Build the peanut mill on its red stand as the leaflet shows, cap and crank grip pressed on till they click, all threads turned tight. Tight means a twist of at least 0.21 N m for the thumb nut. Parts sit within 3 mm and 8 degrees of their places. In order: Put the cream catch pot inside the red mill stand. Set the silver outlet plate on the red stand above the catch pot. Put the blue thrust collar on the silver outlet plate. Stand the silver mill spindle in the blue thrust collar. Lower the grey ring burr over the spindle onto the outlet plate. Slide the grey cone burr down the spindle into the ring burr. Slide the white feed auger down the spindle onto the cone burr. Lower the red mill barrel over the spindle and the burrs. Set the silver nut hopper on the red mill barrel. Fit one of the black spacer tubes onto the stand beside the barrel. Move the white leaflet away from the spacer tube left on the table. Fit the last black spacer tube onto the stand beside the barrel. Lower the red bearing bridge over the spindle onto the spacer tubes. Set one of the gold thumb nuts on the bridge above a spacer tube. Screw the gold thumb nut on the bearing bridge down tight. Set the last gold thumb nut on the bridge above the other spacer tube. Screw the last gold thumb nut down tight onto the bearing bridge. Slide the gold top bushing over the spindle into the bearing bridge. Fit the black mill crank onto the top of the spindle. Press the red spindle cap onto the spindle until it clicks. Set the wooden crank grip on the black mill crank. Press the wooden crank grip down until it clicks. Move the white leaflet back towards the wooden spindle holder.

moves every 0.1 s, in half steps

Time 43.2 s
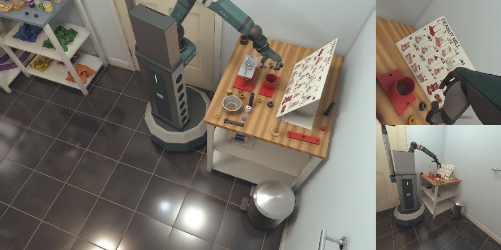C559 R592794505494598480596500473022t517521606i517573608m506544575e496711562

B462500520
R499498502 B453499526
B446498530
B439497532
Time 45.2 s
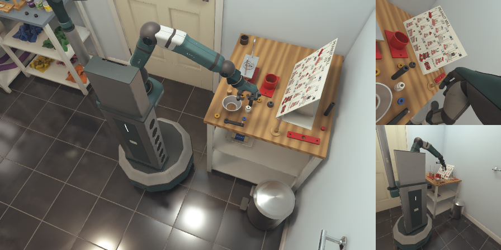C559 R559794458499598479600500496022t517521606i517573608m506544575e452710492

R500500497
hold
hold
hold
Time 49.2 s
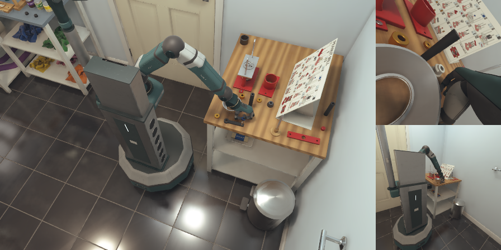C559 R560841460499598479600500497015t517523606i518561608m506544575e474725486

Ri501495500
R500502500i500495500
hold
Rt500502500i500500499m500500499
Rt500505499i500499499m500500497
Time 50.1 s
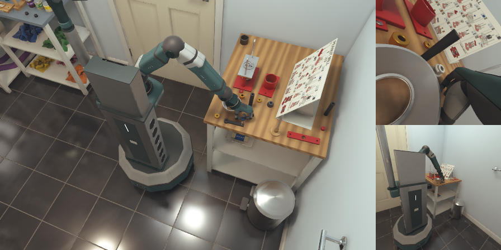C559 R560841460499598479600500497011t517525607i518559608m506544570e474725486

Rm500500497
hold
R500488500m500500497
R500464500
R504434505500498500500m500500497
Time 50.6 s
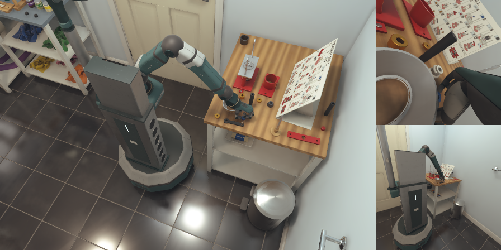C559 R560839460499598479600500497011t517525607i518559608m506544566e472724486

R506410516500496500500t500500499i501497499m500500499
R508396530500494500500m500500501
R512394543500492500500m500500502
R515398552500490500500
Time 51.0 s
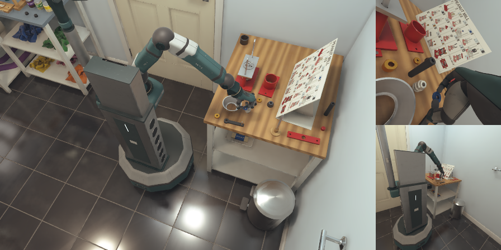C559 R562819466501598479600500501012t517524606i519559608m506544566e463716491

R518400557500488500500
R518402562500488500500
R519402563500488500500
R519404567502486501500
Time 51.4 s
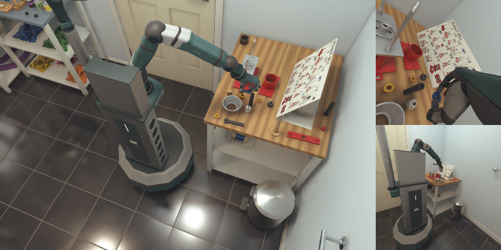C559 R565798478503598479600499510012t517524606i519559608m506544567e456712496

R519406570502486501500
R518412574500486500500
R518416582500484500500
R516428592500484500500
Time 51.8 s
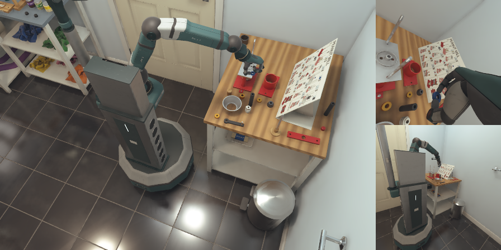C559 R569780492504598479598500520012t517524606i519559608m506544567e453710500

R514438601502482501500
R511456609500480500500
R510476615500478500500
R505504614500480500500t499502499i500497498
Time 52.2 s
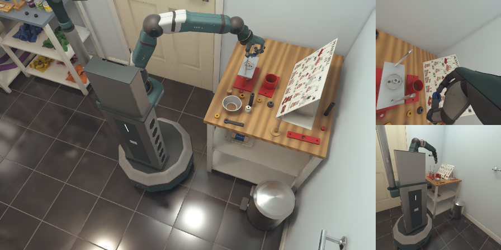C559 R572770513507598480594500534012t517524606i519559608m506544567e454711504

R504532608502482501500i500496498
R504564588500486500500t499503499m500500499
R502592563500490500500t500503499i501495498m500500498
R502606536501494498500
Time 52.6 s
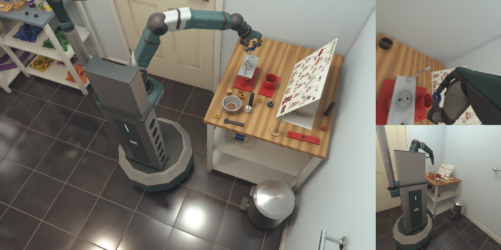C559 R573782530509598481590501544011t517525607i518559608m506544566e458713509

R500610517
R498598506t500502499
R499578502t499500499i500496498m500500501
R499554502
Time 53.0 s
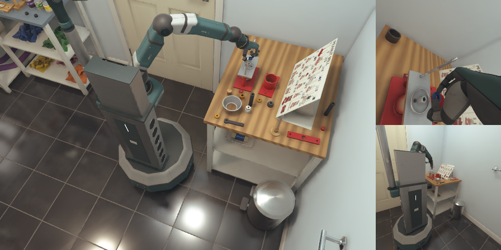C559 R573802533509598481589500545011t517525607i518559608m506544565e464716511

R499530502m500500502
R500514500t500501499i501496498
R500506500
R500504500
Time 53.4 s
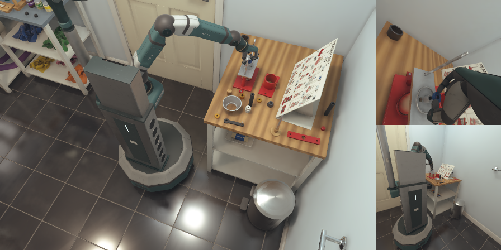C559 R573806533509598481589500545012t516525607i518559608m506544567e465717511

hold
hold
hold
R499508502
R499516502
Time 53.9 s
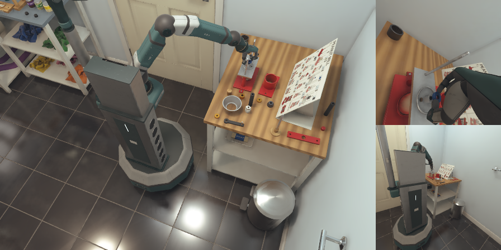C559 R573807533510598481589500545012t517525607i519558608m506544567e465717511

R499520502
R499514502
R499508502
hold
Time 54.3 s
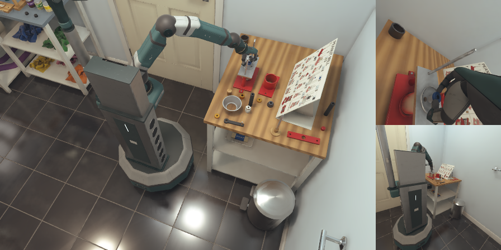C559 R573810533510598482589500545012t517525607i519558608m506544567e466718511

hold
Rt500501500i500498499
Rt500500501i500499500
Rt500498500i500502500
Rt500495500i500504500
Rt498492500i499514499m500500502
Rt499494500m500500504
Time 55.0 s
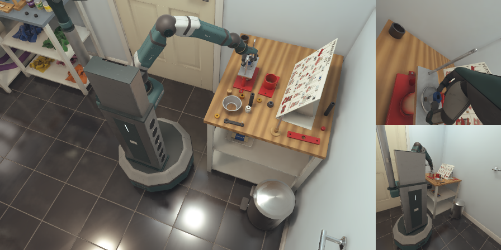C559 R573810533509598482589500545019t516520607i518564608m506544568e466718511

Rt500500499i498508500m500500505
Rt501505499i499502500m500500504
R500488500m500500503
R500466500t501503500
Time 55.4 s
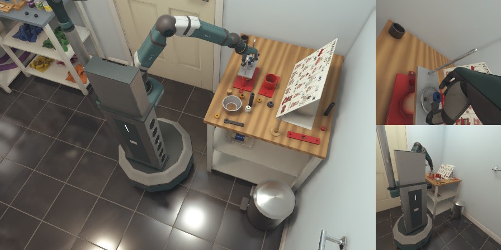C559 R573809533509598482589500545022t516521606i517572608m506544573e466718511

R500440500
R500420500
R500418500
R500428500
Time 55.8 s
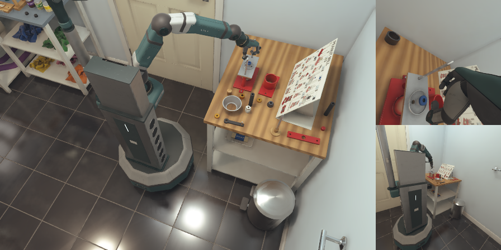C559 R573795533510598482589500545021t517522606i517572608m506544574e461715510

R500454500
R500478500
hold
hold
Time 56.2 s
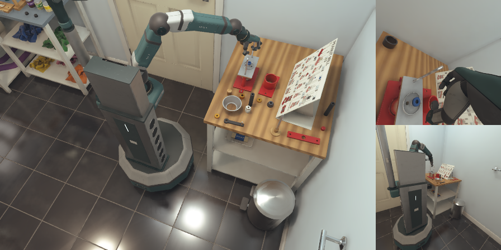C559 R573789533510598482589500545021t517522606i517572608m506544574e460714510

hold
Rt500500501i500501502m500500501
Rt501495509i500507511m499501512
Rt501484516i501520517m498514535
Rt501472516i505528514m499537547
Rt498471508i507523505m501557537
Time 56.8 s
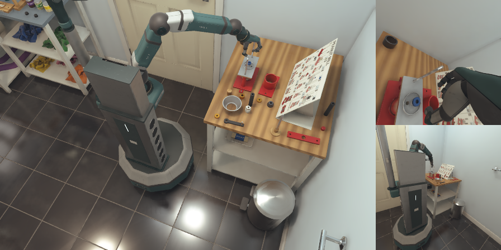C559 R573789533509598482589500545053t518507623i518593625m505556609e460714510

Rt499482501i506510500m502549517
Rt498492498i503504499m502529502
hold
Rm500504499
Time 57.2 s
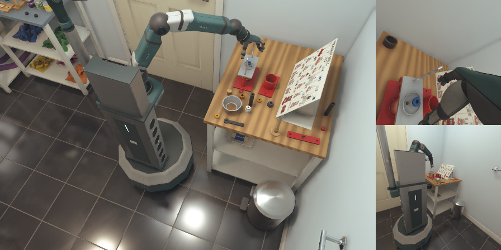C559 R573789533509598482589500545096t516489623i523605625m507605625e460714510

hold
hold
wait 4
R501476498
R501450496
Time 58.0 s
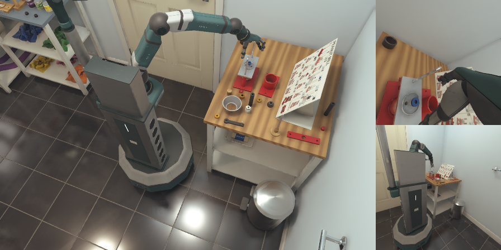C559 R573786533509598481589500545096t516488623i523605624m506606625e459714510

R504422483502504501500
R509412470502508501500t500510501i500494501m500493500
R517422441504516501500t500517501i500488501m500487500
R525448417506522502500t499516501i500488500m500487500
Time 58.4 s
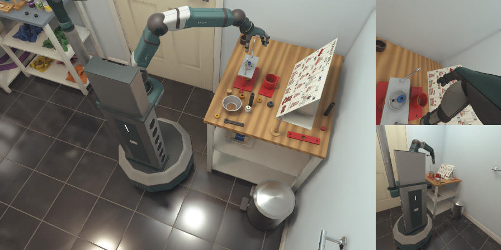C559 R575770525508598483593499537081t516500624i523595627m506597625e458713508

R530482399506528502500t499513500m500487500
R533510391506528502500t500514500i501492499m500487500
R533524388506528502500t500514500i501488500m500488500
R533528388507528500500t500513500i500487500m500488500
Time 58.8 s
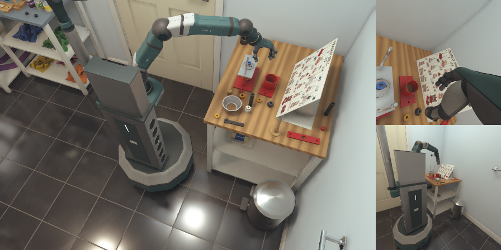C559 R581772504503599486598500518051t515516624i524583625m506582625e463715503

R531530390506528499500t500510500i500488500m500488500
R530528389506526499500t500502500i500488500m500489500
R530528389506526499500t500501500i500495500m500495500
R531528390506526499500t500502500i500495500m500497500
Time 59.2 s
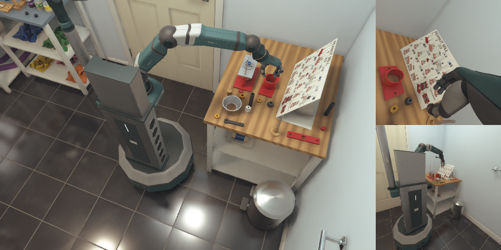C559 R588778482501600491600499499035t515522624i524572625m506571625e470720496

R531528390507526500500i500499500
R530528389506526499500i500498500
R530530389506524499500t500503500i500498500m500498500
R529528390506524499500t500501500i500499500m500500501
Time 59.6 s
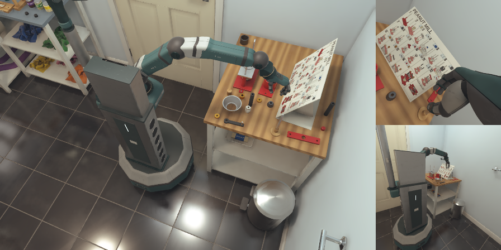C559 R593783463499600495599500483030t515524624i524570625m506569625e478729488

R529528393506524499500
R526526401505522496500t500499500m500501500
R521522419504518498500
R516516440501512498500
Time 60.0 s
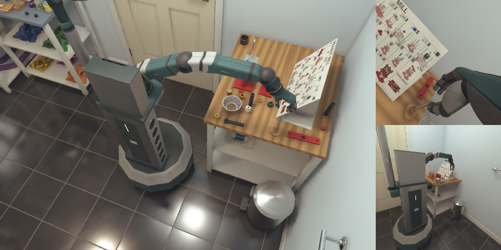C559 R599789442499600500594501467030t515524624i524569625m506570625e487742479

R510512465501506498500
R503510485
R500508497
R498506499
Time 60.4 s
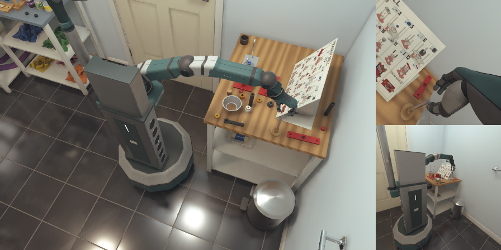C559 R600791439500600500594500465030t515524624i524569625m506570625e489746476

hold
hold
hold
R500516500
R500536500
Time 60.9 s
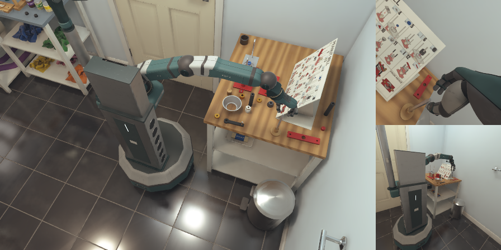C559 R600792439500600500594500465030t515524624i524569625m506570625e488746476

R500554500
R500560500
R498564499
R498562499
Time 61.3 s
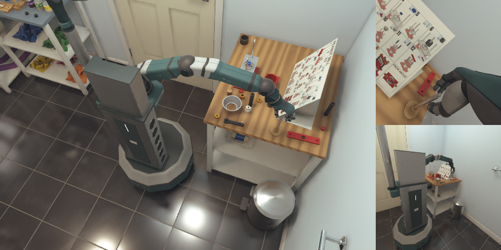C559 R600804439500600500594500465030t515524624i524569625m506570625e488746476

R498554499
R500542500
R500524500
hold
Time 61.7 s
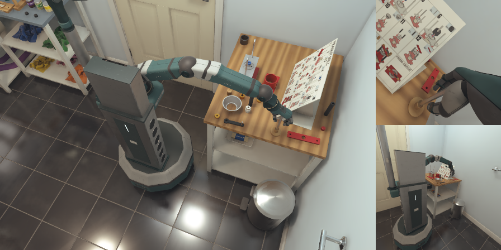C559 R599813439500600500594500465030t515524624i524569625m506570625e489747476

hold
Rt500505500i500495500m500495500
hold
Rt500505500i500495500m500495500
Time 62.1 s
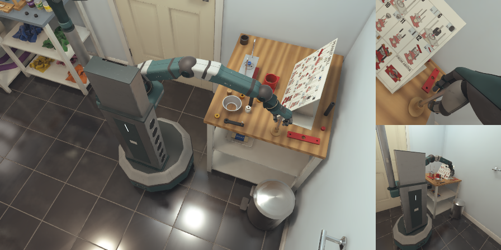C559 R599813439500600500594500465022t515528624i524565625m506566625e489747476

Rt500505500i500495500m500495500
Rt500504500i500495500m500495500
Rt500504500i500495500m500495500
Rt500505500i500495500m500495500
